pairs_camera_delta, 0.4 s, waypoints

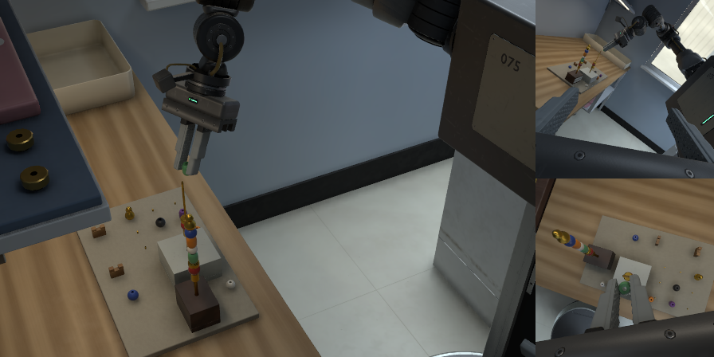R -127 -22 1184, -26 93 28, -83 -36 44, 14. L 325 145 820, -63 -40 67, 70 -66 27, 110. Camera 972, 0 -77 -64

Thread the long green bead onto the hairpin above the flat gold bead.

R: position x=-5 y=+6 z=-5 rotation rx=+0.1 ry=-0.4 rz=+0.1 grip=-2 | L: position x=+0 y=+0 z=+0
